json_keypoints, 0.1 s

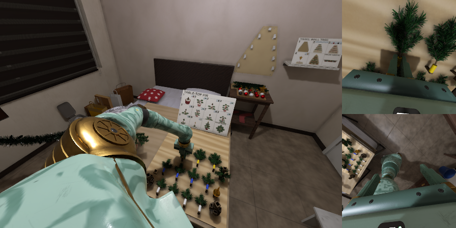R 338 -235 544, 0 0 -100, 0 -100 0, 110. L 398 452 39, 1 -2 -100, 60 -80 2, 10. Base. Head 59 36. Camera 77 75 730, 42 69 -59, 85 -52 0
{"right": {"points": [338.1, -235.5, 663.6, 337.6, -170.5, 543.6, 337.7, -300.5, 543.6]}, "left": {"points": [397.0, 453.9, 159.1, 406.9, 439.9, 39.3, 388.6, 464.3, 38.8]}, "base": [0.0, 0.0, 0.000], "head": [1.024, 0.631]}

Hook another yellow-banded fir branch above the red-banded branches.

{"right": {"points": [337.9, -235.4, 663.7, 337.4, -170.4, 543.7, 337.5, -300.4, 543.7]}, "left": {"points": [397.1, 453.9, 177.6, 404.2, 444.0, 57.8, 391.9, 460.3, 57.5]}}
